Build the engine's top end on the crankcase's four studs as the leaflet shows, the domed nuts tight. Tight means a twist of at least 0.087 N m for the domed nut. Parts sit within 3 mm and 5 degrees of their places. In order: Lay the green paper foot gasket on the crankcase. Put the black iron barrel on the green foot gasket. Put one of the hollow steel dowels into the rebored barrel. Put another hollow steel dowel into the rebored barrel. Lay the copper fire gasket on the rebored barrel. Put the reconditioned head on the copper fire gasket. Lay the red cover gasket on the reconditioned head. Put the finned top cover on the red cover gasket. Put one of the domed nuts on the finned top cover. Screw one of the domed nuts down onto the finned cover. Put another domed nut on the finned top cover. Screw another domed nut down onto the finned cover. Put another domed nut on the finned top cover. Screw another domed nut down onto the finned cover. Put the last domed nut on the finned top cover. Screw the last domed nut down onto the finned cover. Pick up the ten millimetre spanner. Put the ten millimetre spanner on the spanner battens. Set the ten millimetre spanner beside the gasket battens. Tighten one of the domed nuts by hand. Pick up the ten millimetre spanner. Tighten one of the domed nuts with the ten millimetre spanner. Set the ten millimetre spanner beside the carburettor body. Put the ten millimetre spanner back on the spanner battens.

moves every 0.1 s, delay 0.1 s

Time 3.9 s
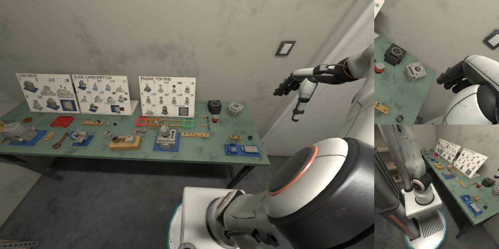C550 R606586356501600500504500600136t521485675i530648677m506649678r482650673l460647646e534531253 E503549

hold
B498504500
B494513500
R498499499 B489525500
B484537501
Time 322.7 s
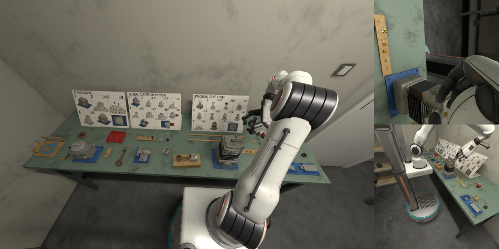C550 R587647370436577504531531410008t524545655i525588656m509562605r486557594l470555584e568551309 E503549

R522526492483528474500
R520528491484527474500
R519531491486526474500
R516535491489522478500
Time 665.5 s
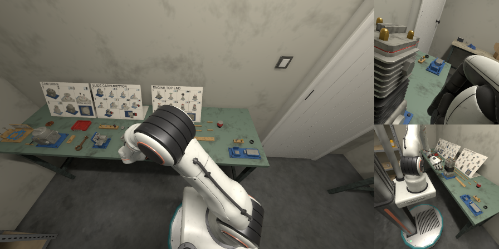C550 R483680346532589532594467497000t530563614i525567677m508562606r486557594l469555585e490553288 E503549

R502525510501504501500
R502521512499501501500
R502518511
R501513508
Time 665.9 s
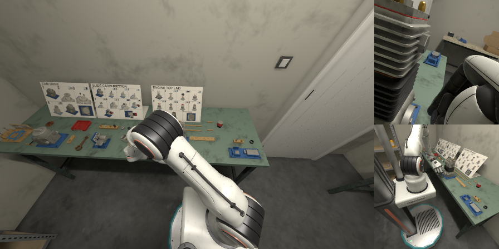C550 R484691350535589531594467490000t530563614i525567677m508562606r486557594l469555585e483563296 E503549

R501506504
hold
hold
hold
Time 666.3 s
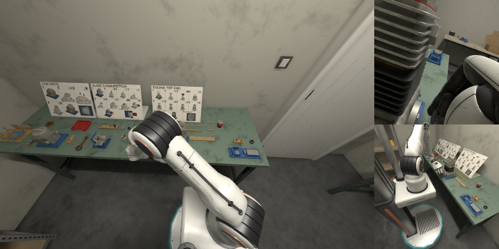C550 R484694352534589531594467490000t530563614i525567677m508562606r486557594l469555585e482566298 E503549

hold
R500499499
hold
R500499499
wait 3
R500505500
R500510500
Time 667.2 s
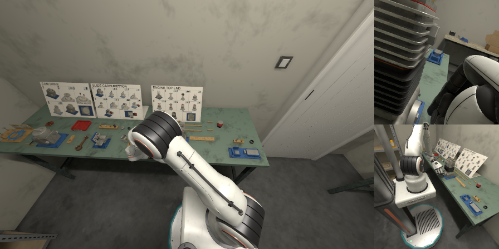C550 R484694352534589531594467490000t530563614i525567677m508562606r486557594l469555585e482566298 E503549

R500513500
R500512501
R501508501
R501505500
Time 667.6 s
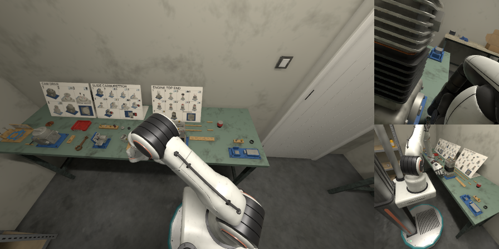C550 R483699352534589531594467490000t530563614i525567677m508562606r486557594l469555585e479570299 E503549

R501504499
R501503499
R501502499
hold
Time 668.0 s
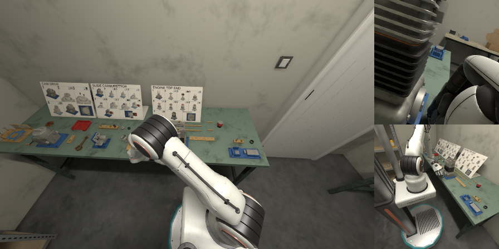C550 R483701352534589531594467490000t530563614i525567677m508562606r486557594l469555585e479571300 E503549

hold
hold
R501500500
R501501500
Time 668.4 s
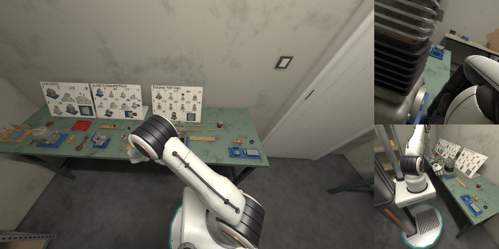C550 R483702352534589531594467490000t530563614i525567677m508562606r486557594l469555585e479571300 E503549

hold
hold
R501500499
hold
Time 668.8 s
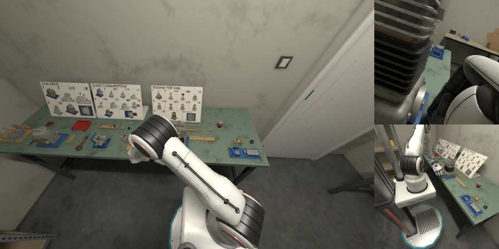C550 R483702352534589531594467490000t530563614i525567677m508562606r486557594l469555585e478572300 E503549

Ri500502501
hold
R504500499500499500500
R510500499500497500500
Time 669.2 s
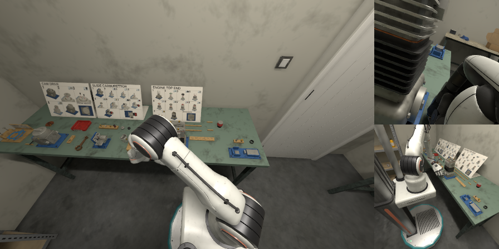C550 R483702352534589531594467491000t530563614i525568677m508562606r486557594l469555585e478572300 E503549

R518500498499495500500i499500500
R524500498498493500500
R527500498498493500500
R528500498498494500500i499503501
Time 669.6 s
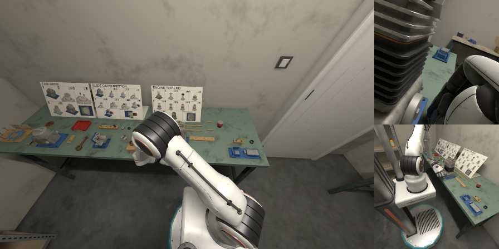C550 R491702352531589532594467499000t530563614i525566676m508562606r486557594l469555585e481568299 E503549

R527500498497495499500
R527500498497496498500i499504501
R527500499498497498500
R527500499499498497500
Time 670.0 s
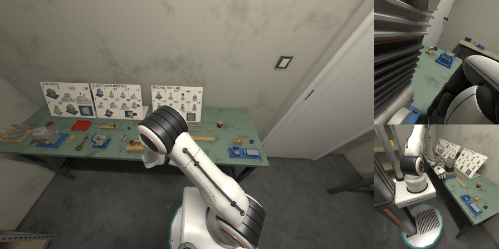C550 R502702351530590531594466508000t530563614i525567676m508562606r486557594l469555585e486563300 E503549

R527500498499498497500i499505501
R525500498500498497500i499505502
R526499498500499497500i499506502
R526499497499499498500
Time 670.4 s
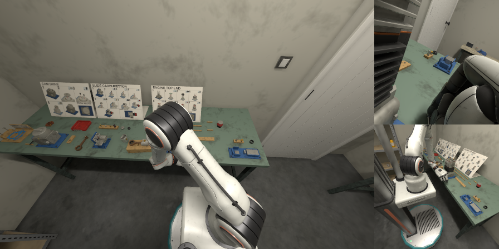C550 R513702351532589531592463511000t530563614i524568677m508562606r486557594l469555585e489561302 E503549

R526500497499499499500
R523500498499499499500i499500500
R517499498i500499500
R508499499500500500500i500498499
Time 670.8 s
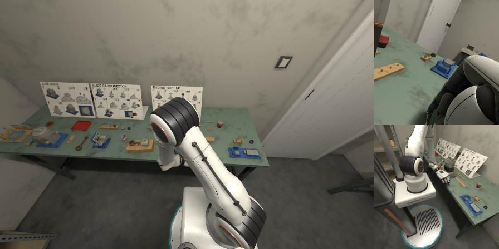C550 R523702350533590529591462514000t530563614i524571678m508562606r486557594l469555585e493559304 E503549

hold
Ri500498500
R501500499
Ri500498499
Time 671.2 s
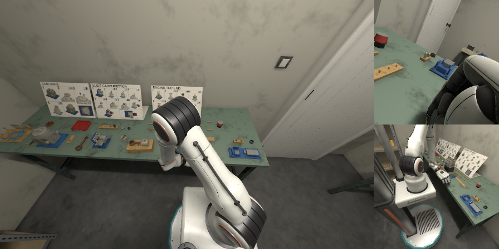C550 R524702350533590530592462513000t530563614i524570677m508562606r486557594l469555585e494559304 E503549

R507500499499499501500
R517499500498498502500
R526499499497498504500
R530499499496498505500
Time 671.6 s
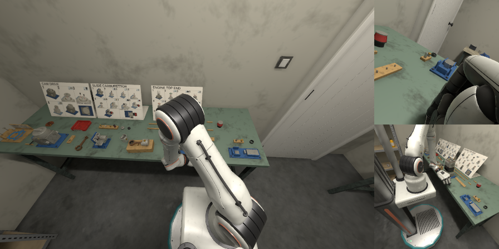C550 R529702350531591528592464516000t530562614i525565676m508562606r486557594l469555585e496558304 E503549

R531499500496498506500i499503501
R532499502496497506500
R531499505495497506500i499504501
R529499510495498505500i499505502
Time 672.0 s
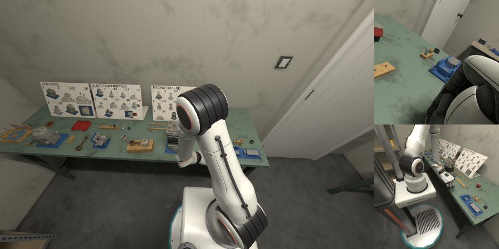C550 R541702351521595523594474522000t530562614i525565676m508562606r486557594l469555585e509551306 E503549

R527499515495498504500
R524500520494498504500
R519500524494498503500i499506502
R512500528495498502500
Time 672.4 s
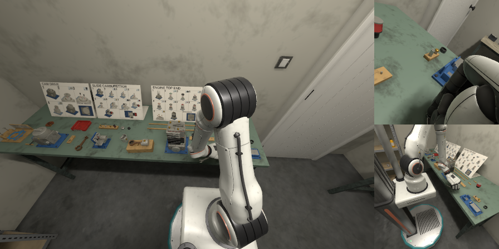C550 R552702358513598514595484527000t530563614i525567676m508562606r486557594l469555585e523546307 E503549

R506500530495498500500
R502501530495499499500i499504501
R499500526497499498500i500499500
R498499519498499498500i500497499
